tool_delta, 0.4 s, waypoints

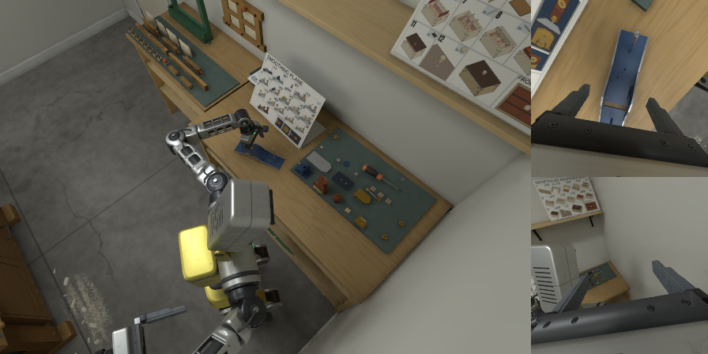R -196 638 -13, 92 24 30, 33 -7 -94, 110. L -129 1220 819, 21 98 -1, -43 8 -90, 100. Base. Camera 1321, -6 88 46, 100 7 0

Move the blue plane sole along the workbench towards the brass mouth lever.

R500500500 L487505577490508501500 B500500500
